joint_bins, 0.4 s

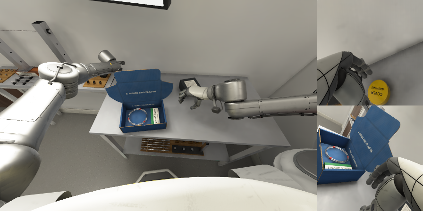R joints 51 85 -82 143 20 -32 58, 476 -199 923, 13 12 -98, 69 70 18, 48, tips 13 19 134, 25 83 135, 6 83 136, -11 83 131. L joints 77 28 -99 43 73 -36 54, 897 224 828, 0 0 -100, -100 -9 0, 78, tips 11 -4 134, 25 -98 135, 7 -98 135, -11 -98 132. Torso joints 708. Base. Head -6 53. Camera 130 -9 1398, 60 -6 -80, -11 -99 0

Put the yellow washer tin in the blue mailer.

128 128 128 128 128 128 128 118 128 128 128 128 128 128 128 128 128 128 128 128 120 110 133 94 140 134 105 192 128 128 128 128 128 128 128 128 128 128 128 128 128 128 128 128 128 128
